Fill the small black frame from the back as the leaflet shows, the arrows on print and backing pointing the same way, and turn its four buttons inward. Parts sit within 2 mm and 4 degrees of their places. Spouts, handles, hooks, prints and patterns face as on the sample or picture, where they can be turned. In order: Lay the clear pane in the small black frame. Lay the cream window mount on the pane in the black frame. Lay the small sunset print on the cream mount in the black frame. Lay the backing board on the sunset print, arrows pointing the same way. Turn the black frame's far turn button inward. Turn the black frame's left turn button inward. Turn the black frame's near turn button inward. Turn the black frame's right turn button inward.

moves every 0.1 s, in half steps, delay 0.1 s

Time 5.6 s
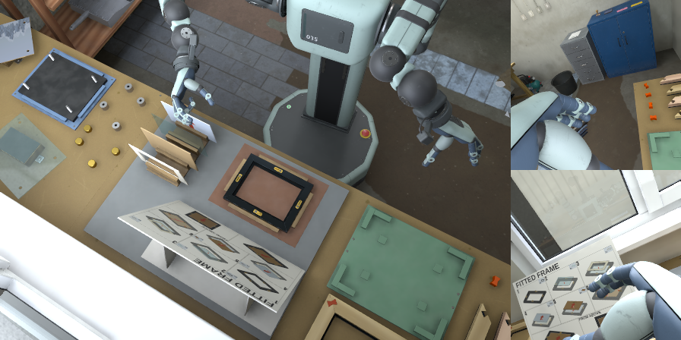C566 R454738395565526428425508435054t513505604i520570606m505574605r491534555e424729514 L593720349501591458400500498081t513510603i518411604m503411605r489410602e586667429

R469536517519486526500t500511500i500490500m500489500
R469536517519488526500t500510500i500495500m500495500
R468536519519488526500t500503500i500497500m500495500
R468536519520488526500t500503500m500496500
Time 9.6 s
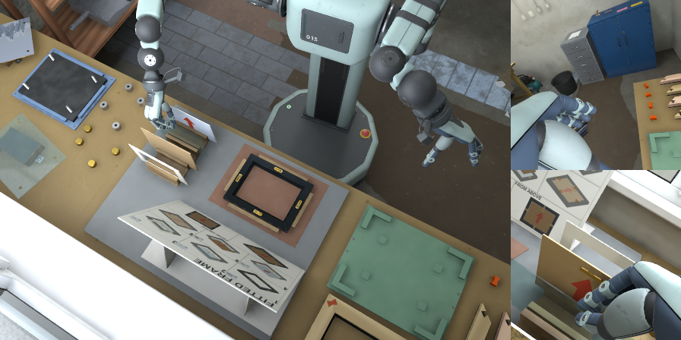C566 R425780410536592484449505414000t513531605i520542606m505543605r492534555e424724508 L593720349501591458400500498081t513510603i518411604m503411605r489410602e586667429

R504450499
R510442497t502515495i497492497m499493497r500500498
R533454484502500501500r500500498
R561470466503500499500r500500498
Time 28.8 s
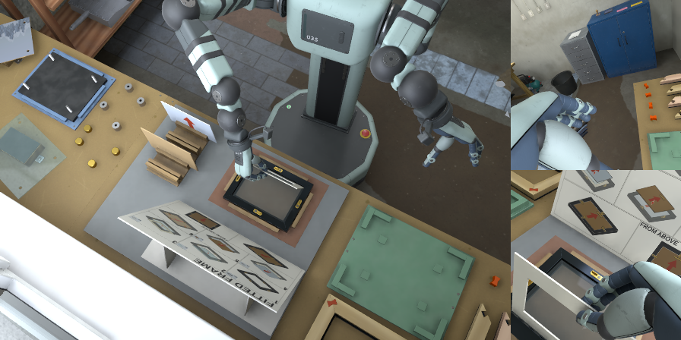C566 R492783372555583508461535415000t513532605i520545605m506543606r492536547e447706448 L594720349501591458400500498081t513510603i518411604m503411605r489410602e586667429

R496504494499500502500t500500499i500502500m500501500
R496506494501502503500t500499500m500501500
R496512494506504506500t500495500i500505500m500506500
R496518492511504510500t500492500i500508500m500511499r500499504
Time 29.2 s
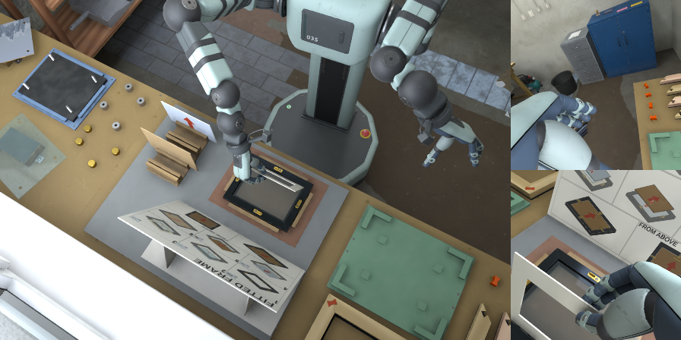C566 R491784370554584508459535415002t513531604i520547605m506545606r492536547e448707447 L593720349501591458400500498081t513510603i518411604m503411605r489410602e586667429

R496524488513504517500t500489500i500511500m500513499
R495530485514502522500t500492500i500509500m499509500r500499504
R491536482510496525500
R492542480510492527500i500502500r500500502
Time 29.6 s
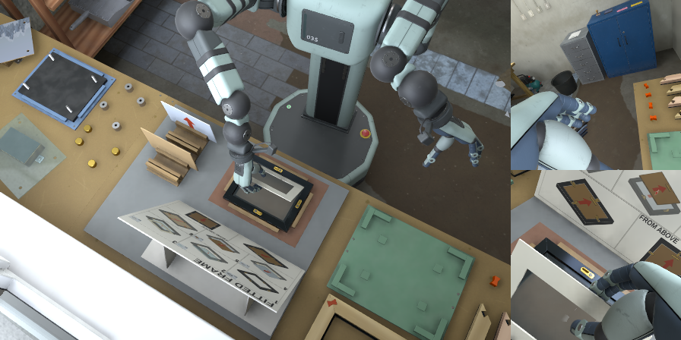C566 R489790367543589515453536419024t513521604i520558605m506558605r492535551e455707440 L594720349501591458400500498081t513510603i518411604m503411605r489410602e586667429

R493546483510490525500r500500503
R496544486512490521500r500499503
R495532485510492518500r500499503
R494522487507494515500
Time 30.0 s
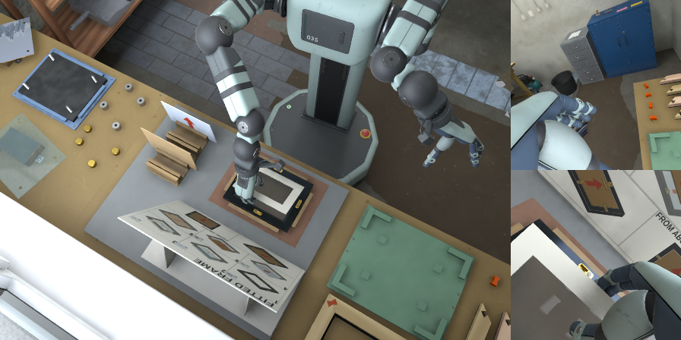C566 R487799363527593524453535419026t513520604i520559605m505558605r492534555e467710432 L594720349500591458400500498081t513510603i518411604m503411605r489410602e587667429

R493514489505496510500
R493512491
R493508491
R493506491
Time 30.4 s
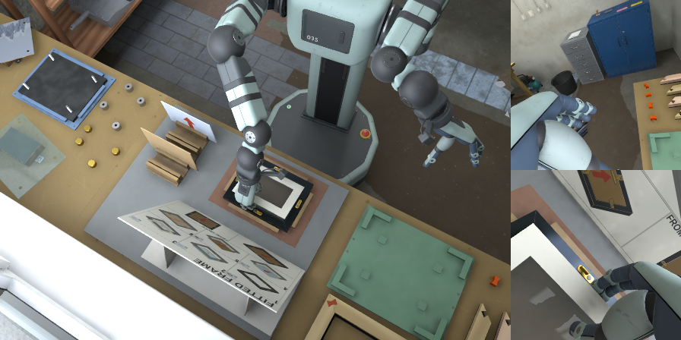C566 R485802360520594528453534419026t513520604i520559605m505558605r492534556e474714428 L594720349500591458400500498081t513510603i518411604m503411605r489410602e587667429

R493502491
R494500492
R493498491
R493498491
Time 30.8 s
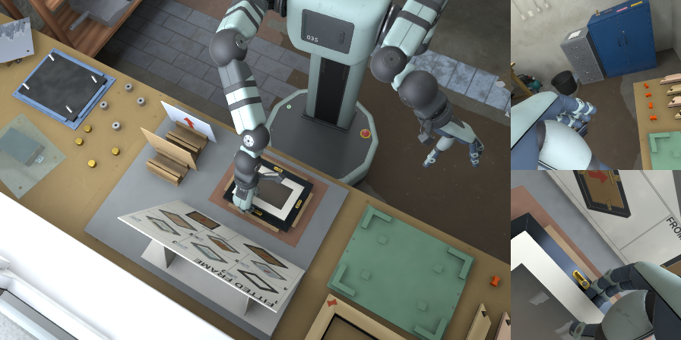C566 R484802358520594528453534419026t513520604i520559605m505558605r492534556e475716427 L594720349500591458400500498081t513510603i518411604m503411605r489410602e587667429

hold
hold
hold
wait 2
R499482502497494501500
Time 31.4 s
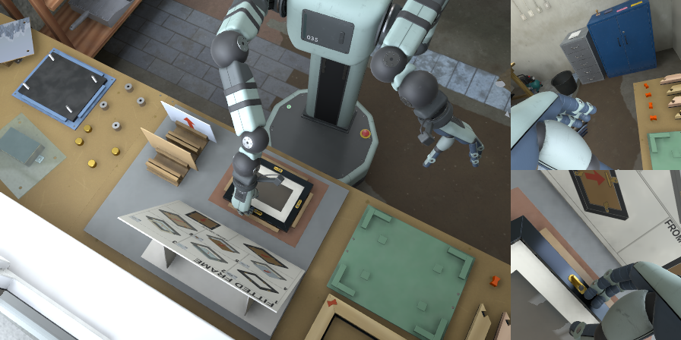C566 R483802357520594528453534419026t513520604i520559605m505558605r492534556e475717426 L594720349500591458400500498081t513510603i518411604m503411605r489410602e587667429

R498464506496486501500
R489446519491476501500
R480440538489470500500
R472434550487466502500e435440558
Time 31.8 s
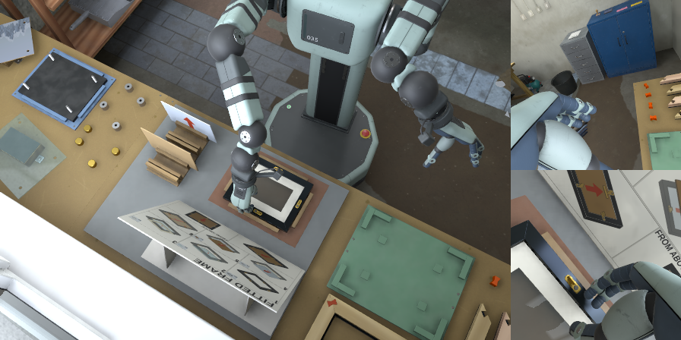C566 R482797358517595527460531414026t513520604i520559605m505558605r492534556e472712429 L594720348500591458400500498081t513510603i518411604m503411605r489410602e587667429

R470434555487464502500e433446565
R468434556487464502500
R469434559487464500500
R466438560489466500500
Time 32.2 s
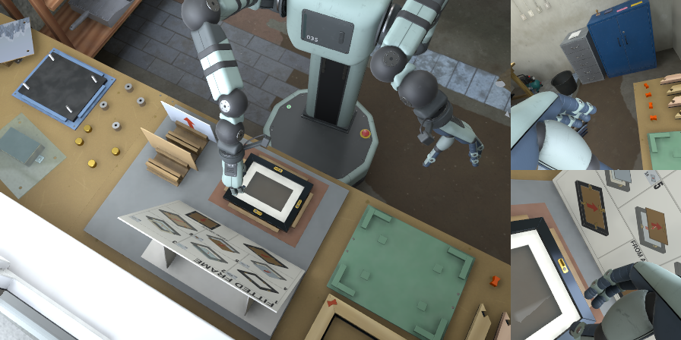C566 R476783368510597521483523404026t513520604i520559605m505558605r492534556e459699443 L594720349500591458400500498081t513510603i518411604m503411605r489410602e586667429

R466442560489466502500
R460450565489464502500
R455458569489464502500
R445472574489464500500
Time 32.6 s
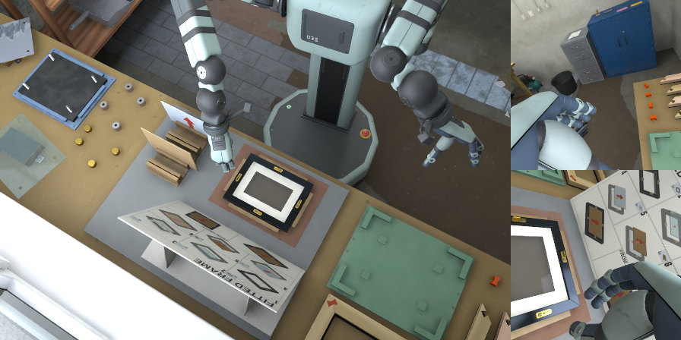C566 R468772381504599515507514401026t513520604i520559605m505558605r492534556e448692460 L594720349500591458400500498081t513510603i518411604m503411605r489410602e586667429

R439486578487466500500
R435496583487466502500
R434502585489466502500
R434504585490466503500
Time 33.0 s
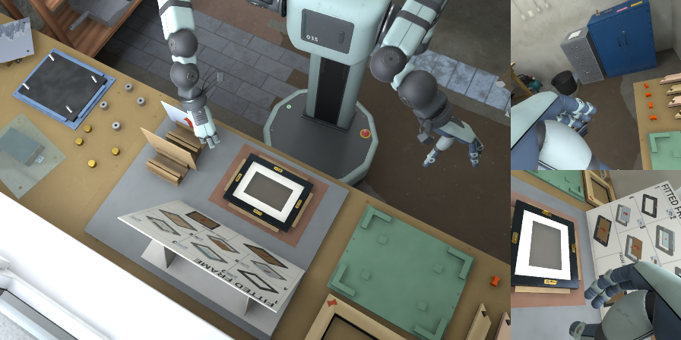C566 R456768396500600506531506405026t513520604i520559605m505558605r492534556e437694481 L593720349501591458400500498081t513510603i518411604m503411605r489410602e586667429

R436504581489466502500
R443504571491470501500e478542575
R455504556493472502500
R475502534497462503500
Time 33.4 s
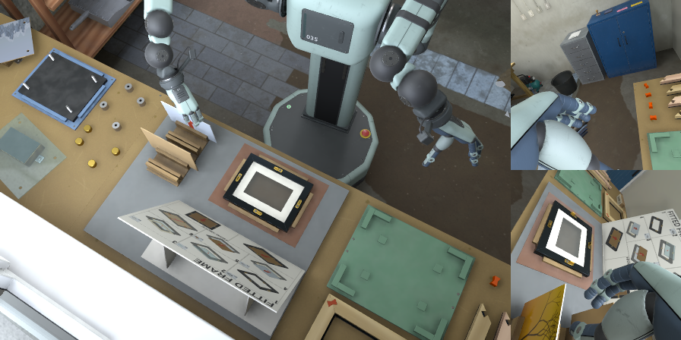C566 R442769412499600498552499415026t513520604i520559605m505558605r492534556e430702500 L593720349500591458400500498081t513510603i518411604m503411605r489410602e586667429

R492500512499446502500
R502500501501422503500
R503500497501404503500
R504498499501394503500
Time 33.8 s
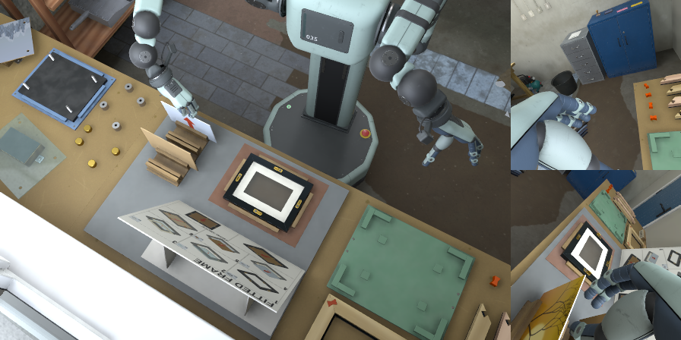C566 R438770417498600496580499441026t513520604i520559605m505558605r492534556e431700496 L593720349501591458400500498081t513510603i518411604m503411605r489410602e586667429

R504498501501390503500
R506498502499390502500
R506500502499390502500
R504502501499390502500
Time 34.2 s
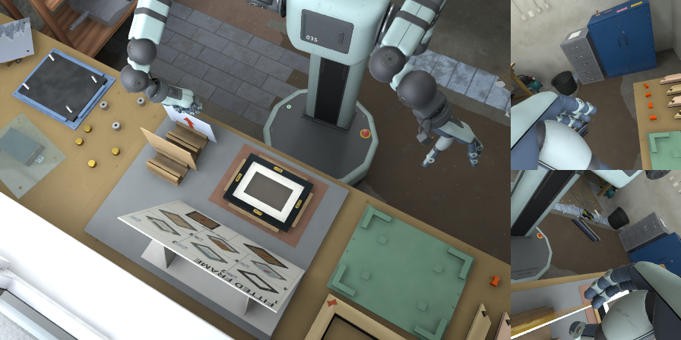C566 R438770416498600496599502513026t513520604i520559605m505558605r492534556e441692472 L593720349501591458400500498081t513510603i518411604m503411605r489410602e586667429

R504502501501394504500
R504500501501410504500e582498418
R503498503501432503500
R500498506500456500500
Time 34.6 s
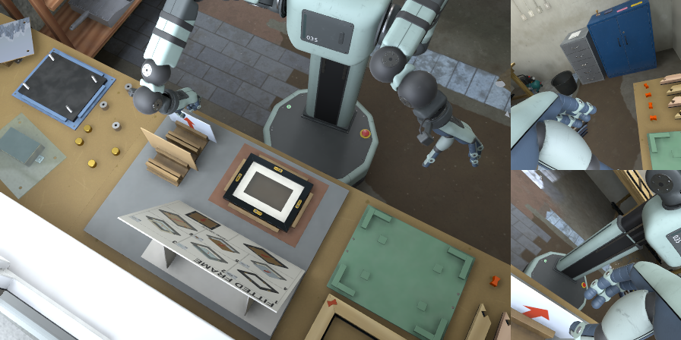C566 R439770416498600497566504575026t513520604i520559605m505558605r492534556e459689452 L594720349501591458400500498081t513510603i518411604m503411605r489410602e586667429

hold
hold
hold
hold
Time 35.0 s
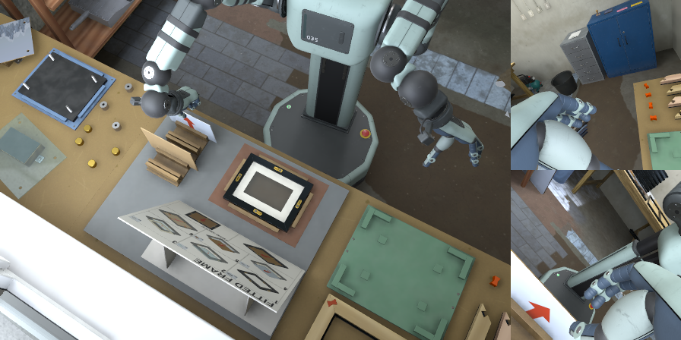C566 R439770416498600497550504587026t513520604i520559605m505558605r492534556e464689447 L594720349501591458400500498081t513510603i518411604m503411605r489410602e586667429

hold
R504500501
R504500501
hold
hold
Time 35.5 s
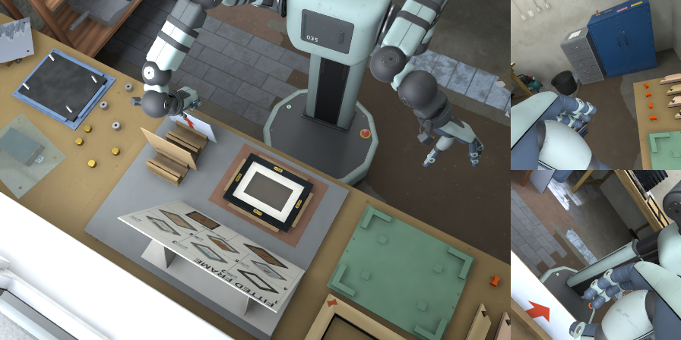C566 R439770416498600497550504586026t513520604i520559605m505558605r492534556e464689447 L593720349501591458400500498081t513510603i518411604m503411605r489410602e586667429

R499514502499500502500t500502500m500498500
R497530503501500503500t500505500i500496500m500495500
R496536505e489530477
R497534503503502499500t500504500m500495500
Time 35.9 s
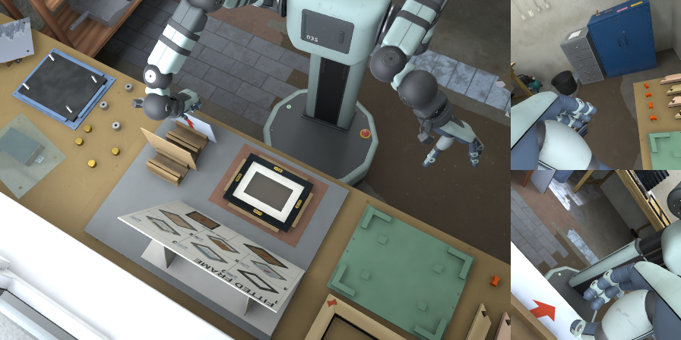C566 R438774416497600497550504587021t513522604i520557605m505555605r492534556e465691446 L594720349500591458400500498081t513510603i518411604m503411605r489410602e586667429

R499528504504502499500t500504500i500496500m500495500
R501524504503500499500m500495500
Rt500504500i500496500m500495500
R503504503t499504500i500496500m500495500
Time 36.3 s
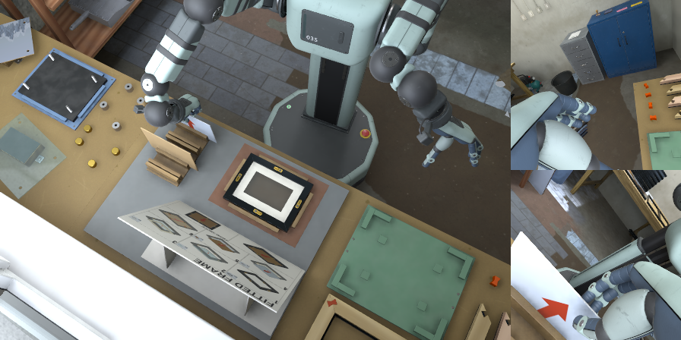C566 R438780417498600499550502586012t513527604i520553605m505549605r492534556e463696443 L593720349501591458400500498081t513510603i518411604m503411605r489410602e586667429

Rt499504500i500496500m500495500
Rt500504500i500496500m500495500
Rt500504500i500496500m500496500
Rt500505500i500496500
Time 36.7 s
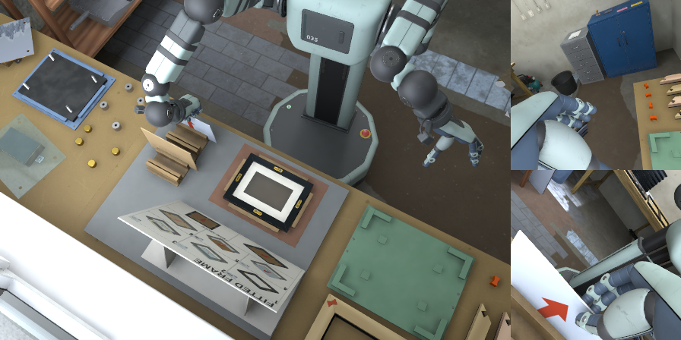C566 R438780417498600499550502586003t512531605i520548605m505544606r492534556e463696442 L594720349501591458400500498081t513510603i518411604m503411605r489410602e586667429

Rt500499500i500496500m500500499
R501498503i500495500
R501496503t501506498i499499499m500496498r500500499
R501492503t501512497i499498499m500494498r500500497
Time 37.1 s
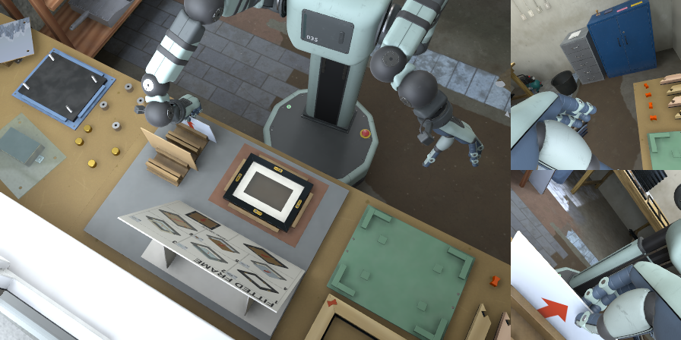C566 R438780417498600499550502586001t512530605i520544605m505544605r492534556e463696442 L593720349501591458400500498081t513510603i518411604m503411605r489410602e586667429

R502480501497500501500t501511497i499500499
R502464501495500502500t500508498i499499499m499495498
R504446499492500504500t500507498r500500498
R515438495492500506500t500506498r500500498
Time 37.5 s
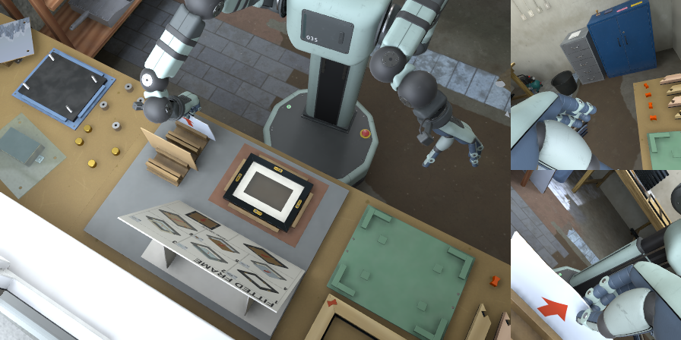C566 R438775417497600497550504586000t513533605i519544605m506543606r492534553e464693444 L593720349501591458400500498081t513510603i518411604m503411605r489410602e586667429

R544452477494500504500r500500498
R574476458497500503500r500500498
R593492446497500501500r500501498
R598496443
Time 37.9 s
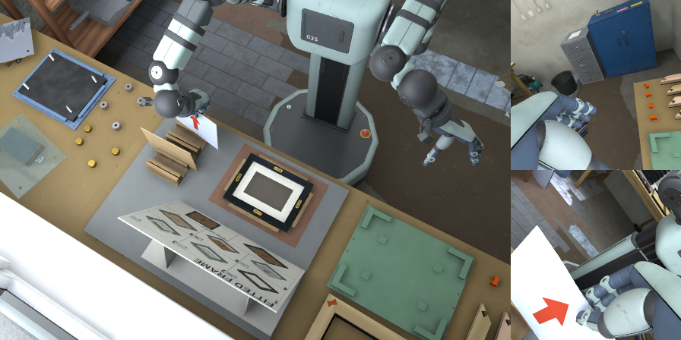C566 R449767410494600493550509586000t513533605i519545605m505542606r492534550e468687447 L593720349501591458400500498081t513510603i518411604m503411605r489410602e586667429

R600498444498500499500
R599498446496500499500
R596498449t499506498
R589498453
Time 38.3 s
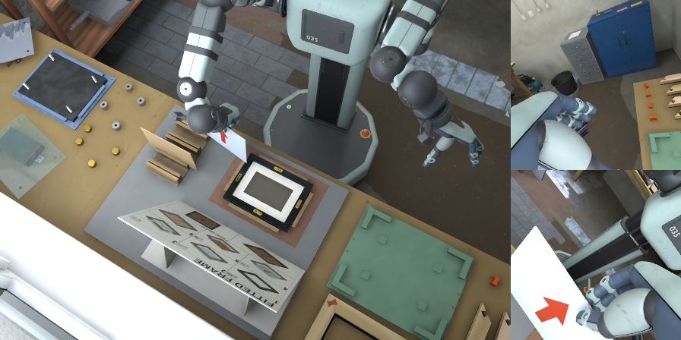C566 R469767398494599491550510586000t513533605i519545605m505542606r492535549e472689444 L594720349501591458400500498081t513510603i518411604m503411605r489410602e586667429

R573498460
R555500470498502499500
R531500485499516497500
R510498497499532497500
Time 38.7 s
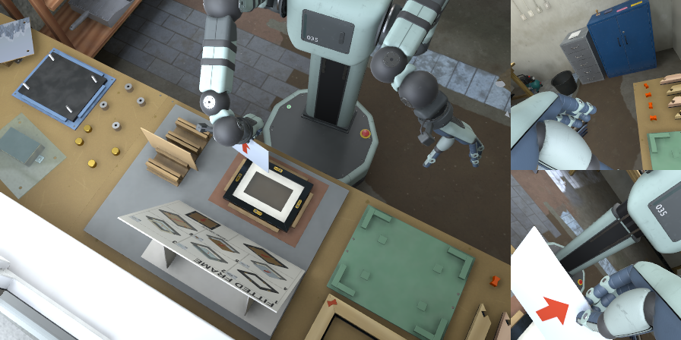C566 R483767390494599491551511585000t512533605i519545605m505542606r492535549e475693439 L594720348500591458400500498081t513510603i518411604m503411605r489410602e586667429

R499498504498552495500i500499500
R496498505496570494500
R499498504496590492500
R499496502494604492500e431482565
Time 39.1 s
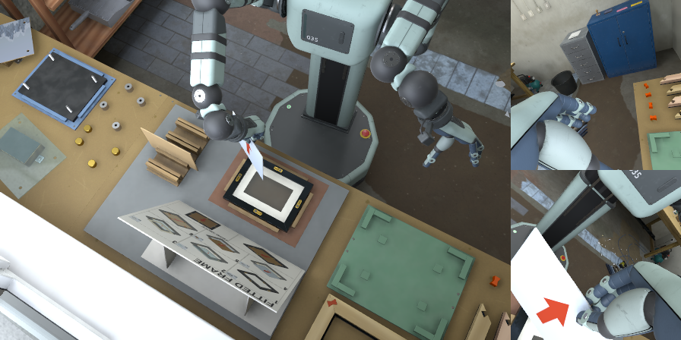C566 R484767390494599491582510557000t512533605i519546605m505542606r492535549e468691443 L594720349500591458400500498081t513510603i518411604m503411605r489410602e586667429

R501496503494612492500
R501498504494612492500
R501498503495614490500
R500498500495614490500
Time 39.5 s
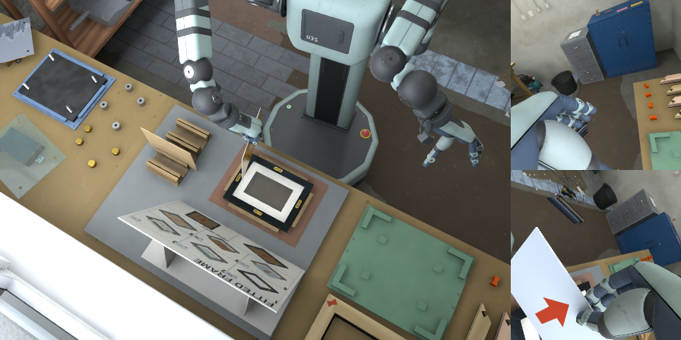C566 R484767390494599491598504481000t512533605i519546605m505542606r492535549e455687458 L593720349501591458400500498081t513510603i518411604m503411605r489410602e586667429

R502498501494612492500
R502498501494612492500
R502498501494614492500
R502498501494612492500
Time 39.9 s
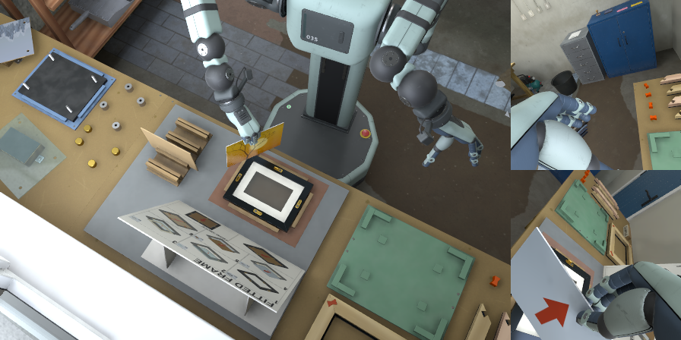C566 R484767391495600492553496415000t512533605i519546605m505542606r492535549e453682470 L593720349501591458400500498081t513510603i518411604m503411605r489410602e586667429

R503498499494600494500
R503498499494584494500e580472471
R503498499496564494500
R501500498498546495500
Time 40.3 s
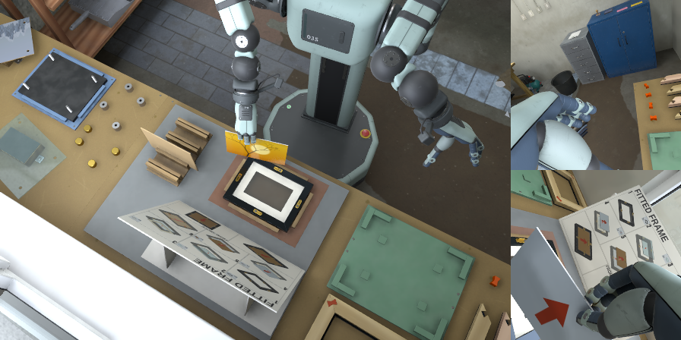C566 R484767390494599491495491401000t512533605i519546605m505542606r492535549e468674468 L594720349500591458400500498081t513510603i518411604m503411605r489410602e586667429

R503500486508530494500t498505498i500498499m500495497
R508502471518520491500
R512504460525516490500
R513506456527514488500
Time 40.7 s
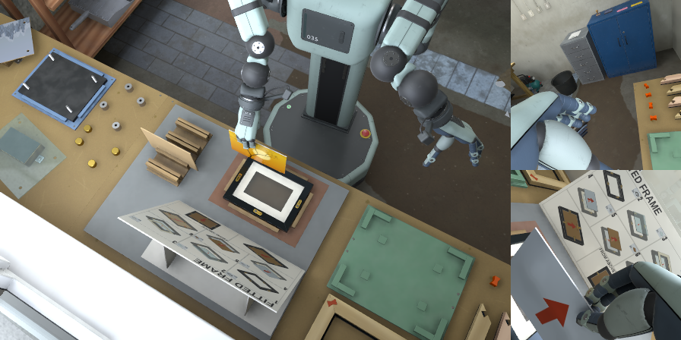C566 R485767386498600499469499405000t512532605i520545605m506542605r492535549e477674462 L594720349501591458400500498081t513510603i518411604m503411605r489410602e586667429

R514506454529514489500
R514506454529516489500
R514506454530516487500
R511506455527516488500
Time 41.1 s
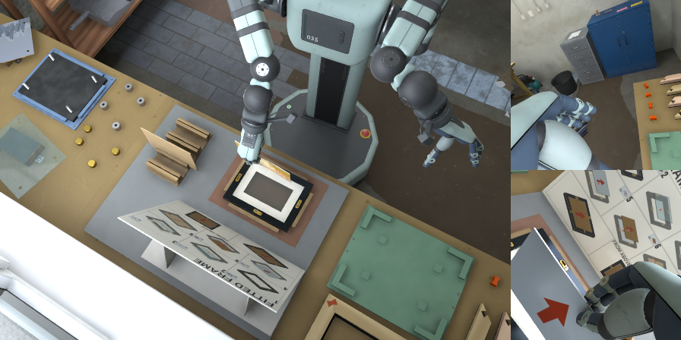C566 R488769377507598520459521411000t512532605i520545605m506542605r492535549e481679451 L594720349500591458400500498081t513510603i518411604m503411605r489410602e586667429

R510508459525514490500
R510512465522512491500
R507522479515508493500
R503528491508504496500
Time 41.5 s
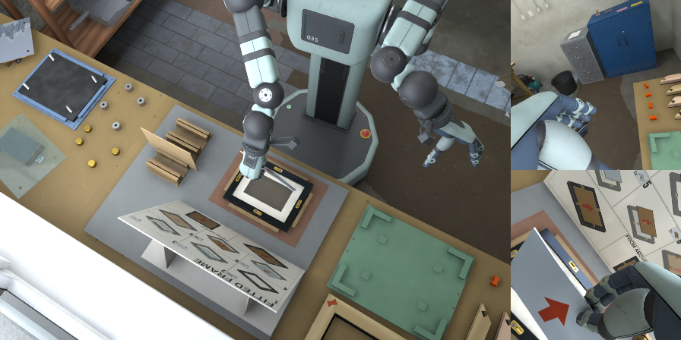C566 R491771369516592536454539420000t512532605i520545605m506542605r492535549e486689440 L594720348500591458400500498081t513510603i518411604m503411605r489410602e586667429

R501520498
hold
hold
hold
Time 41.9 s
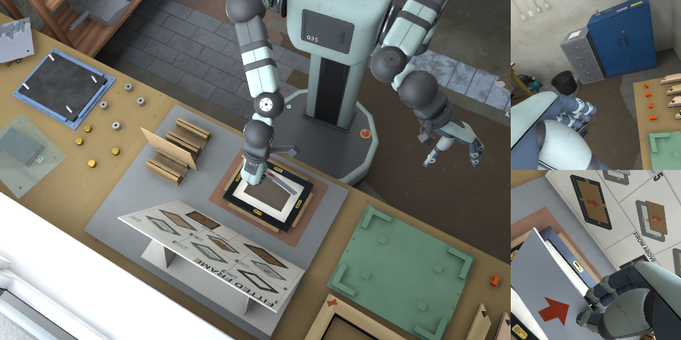C566 R491774368517591537453541422000t512532605i520545605m506542605r492535549e487693436 L594720349500591458400500498081t513510603i518411604m503411605r489410602e586667429

hold
hold
R497500503
R496498505
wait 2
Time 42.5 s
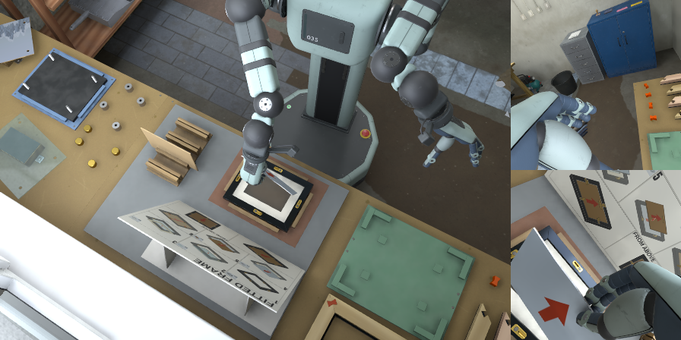C566 R491774368517591537453541422000t512532605i520545605m506542605r492535549e487692436 L594720349500591458400500498081t513510603i518411604m503411605r489410602e586667429

hold
R499502502499496496500
R501506503500490494500
R501510504499486491500
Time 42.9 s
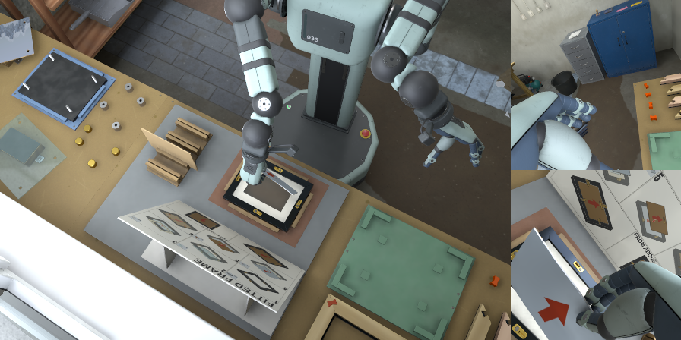C566 R491774368518591537455541421000t512532605i520545605m506542605r492535549e486692436 L594720349500591458400500498081t513510603i518411604m503411605r489410602e586667429

R501512504500482489500t499507498i500499500m499497498
R499512504500484489500
R501514503498488493500
R501514503
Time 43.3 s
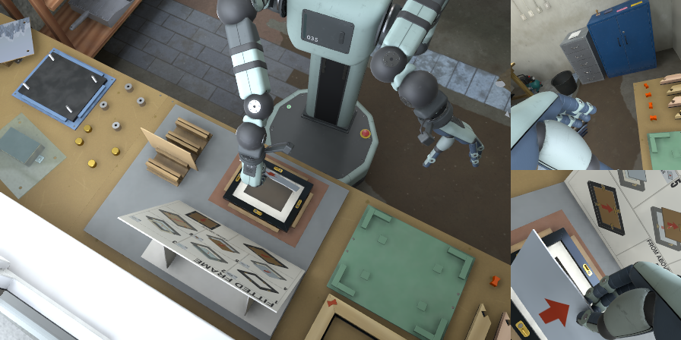C566 R491777368519590540466544417000t512532605i520545605m505542605r492535549e482694436 L594720349500591458400500498081t513510603i518411604m503411605r489410602e586667429

R503514503499498497500
R503510503499500497500
R503506503497502497500
R500502506496502494500
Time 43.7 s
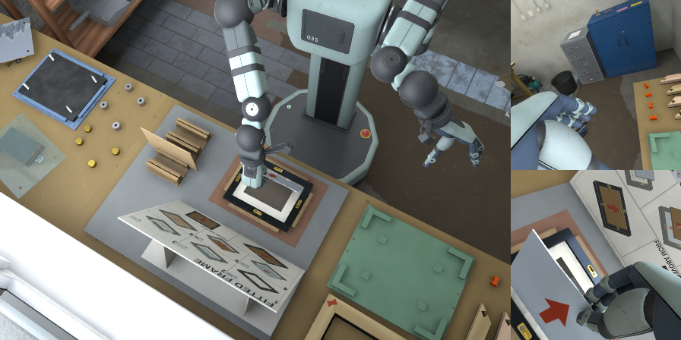C566 R492780368520590539470544416000t512533605i520546605m505542605r492535549e480695436 L594720349500591458400500498081t513510603i518411604m503411605r489410602e586667429

R499502510496502494500
R497502509496502494500
R499502510498500495500
R499502510
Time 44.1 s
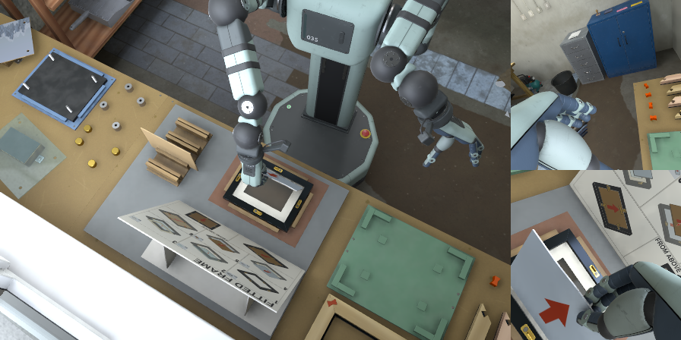C566 R492781369525590536470543415000t512533605i520546605m505542605r492535549e477694437 L594720349500591458400500498081t513510603i518411604m503411605r489410602e586667429

R502502511
hold
hold
hold
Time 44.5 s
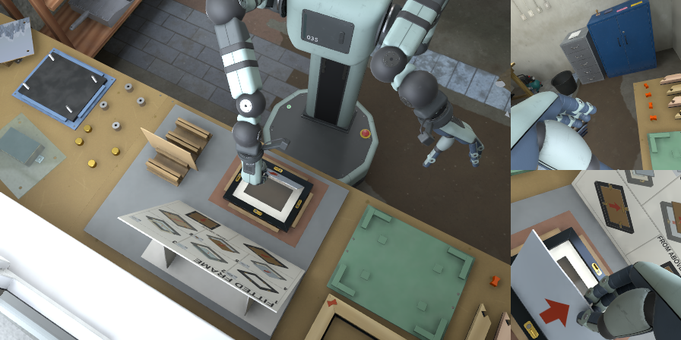C566 R492781371525590536471543415000t512533605i520546605m505542605r492535549e476694438 L594720349500591458400500498081t513510603i518411604m503411605r489410602e586667429

R501496503
R502492501497502501500
R501494503496502501500
R501500504496502499500
R500504506497500497500
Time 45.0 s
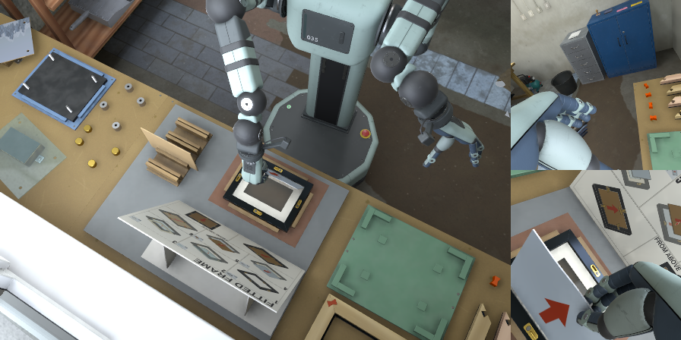C566 R492781371525590534470541414000t512533605i520546605m505542605r492535549e476693438 L594720349500591458400500498081t513510603i518411604m503411605r489410602e586667429

R500504506
R498502506
hold
hold
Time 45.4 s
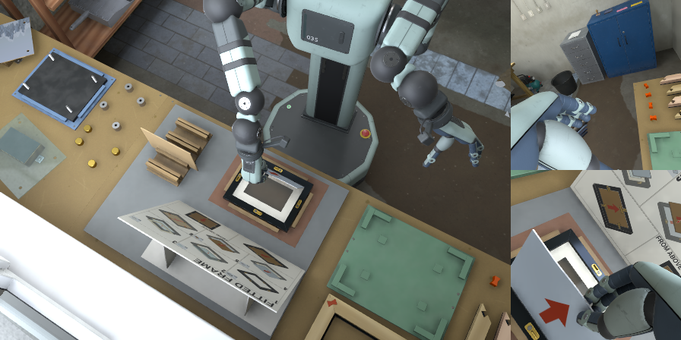C566 R492782371527590534470541414000t512533605i520546605m505542605r492535549e474693439 L594720349500591458400500498081t513510603i518411604m503411605r489410602e586667429

hold
R500500500t499503499i500499499m500498499
R498502499t499500500i500499500m500499500
R497504497t500499500i500501500m500501500
R495502496
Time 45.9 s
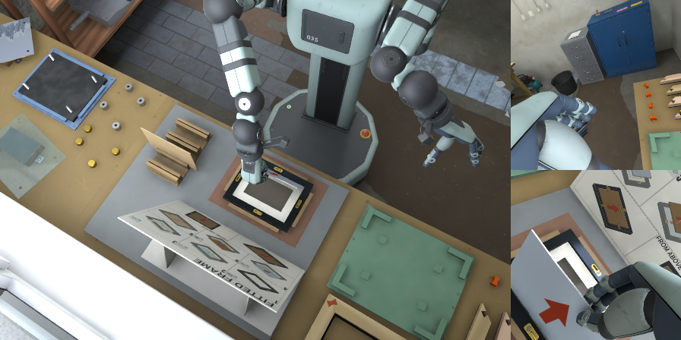C566 R492782371527590534470541414000t512532605i520546605m505543605r492535549e474694439 L594720349500591458400500498081t513510603i518411604m503411605r489410602e586667429

R495504496500502500500t500499500i500502500m500501500
R493506495498506499500t500499500i500502500m500502500
R491510497497512501500t500495500i500505500m500505500
R488514498499518504500t500492500i500508500m500510500r500499503
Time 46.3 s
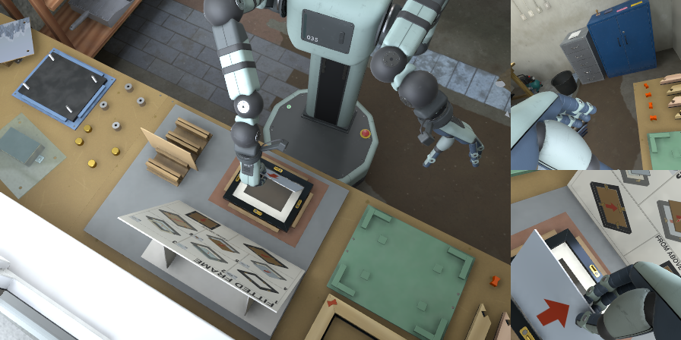C566 R491783369527590533469541414003t512531605i520547605m505544605r492535549e474695438 L594720349500591458400500498081t513510603i518411604m503411605r489410602e586667429

R490516499498522506500t500490500i500510500m500513500r500499504
R489520496498522506500r500499505
R489528490497514508500
R486540485497506509500r500500502
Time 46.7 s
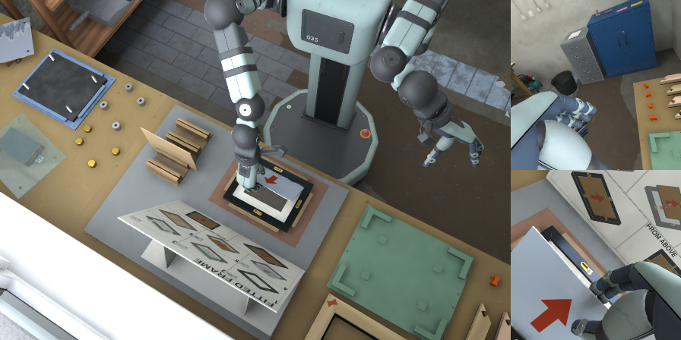C566 R489786368529592528456538419023t512521605i520557605m505557605r492534553e475696436 L594720349500591458400500498081t513510603i518411604m503411605r489410602e586667429

R487546483497500508500t501500500
R489546483500498506500
R490540486502498507500
R492534487502498507500
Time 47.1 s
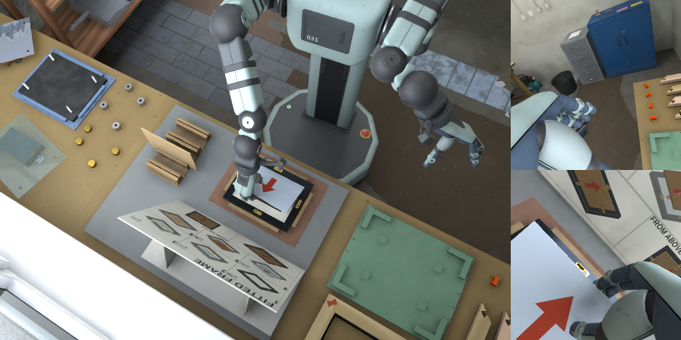C566 R486795364524593526453535419026t513520605i520558605m505558605r492534555e477703431 L594720349500591458400500498081t513510603i518411604m503411605r489410602e586667429

R491524488501498504500
R491518490501498503500
R491512490
R493508491
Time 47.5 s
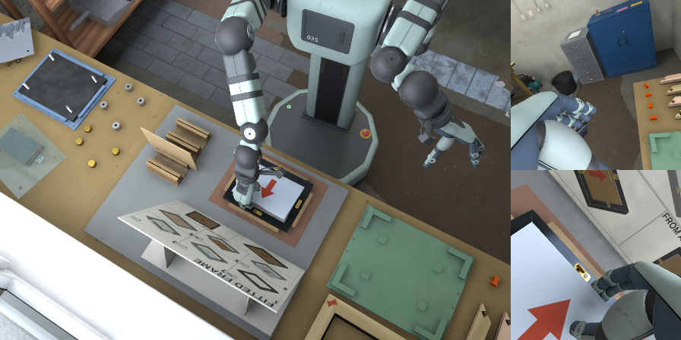C566 R484801361521594528453534419025t513520605i520558605m505558605r492534555e479709428 L594720349500591458400500498081t513510603i518411604m503411605r489410602e586667429

R493502491
R493500491
R491498488
R493496491
